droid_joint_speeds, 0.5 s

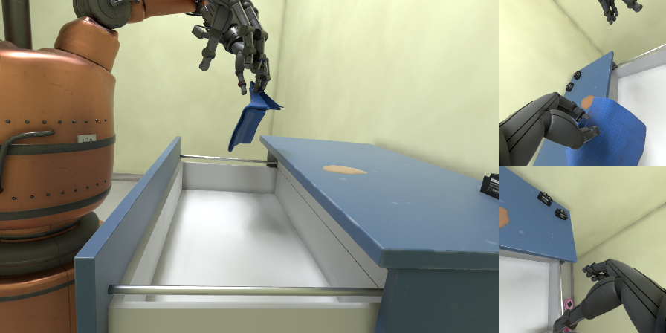R joints -41 57 -23 83 -42 22 62, 590 68 369, 0 0 -100, 100 0 0, 81, tips 13 -10 103, 18 89 104, 3 90 105, -11 90 102. L joints -94 -50 -103 132 54 -42 -109, 441 307 343, 12 -2 -99, -99 -4 -12, 13, tips 17 -24 104, 14 -51 105, 4 -49 105, -11 -44 101. Torso joints 131. Camera 877 -247 330, -59 78 -23, 78 62 10

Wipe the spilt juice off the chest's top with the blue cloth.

[0.00, 0.00, 0.00, 0.01, 0.00, 0.00, 0.00, 0.00, 0.000, 0.000, 0.000, 0.000, 0.000, 0.000, 0.000, 0.000, 0.000, 0.000, 0.000, 0.000, -0.38, -0.26, -0.13, -0.59, -0.24, 0.07, -0.06, 1.00, -0.005, -0.001, 0.001, 0.000, 0.000, 0.000, 0.000, 0.000, 0.000, 0.000, -0.002, 0.001, 0.001]
